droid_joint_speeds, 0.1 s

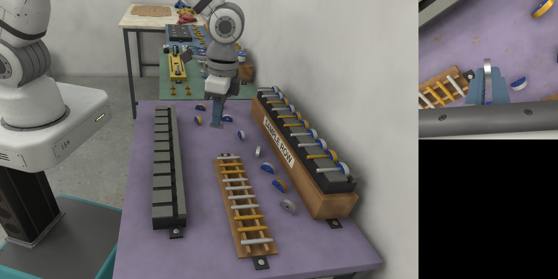R joints -7 25 108 0 47 7, 555 61 81, 0 1 -100, 1 100 1, 9. Torso joints 433. Camera 653 -493 404, -17 81 -57, 97 25 7

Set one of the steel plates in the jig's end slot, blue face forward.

[0.40, -0.07, 0.09, 0.02, -0.04, -2.22, 1.00, 0.000]
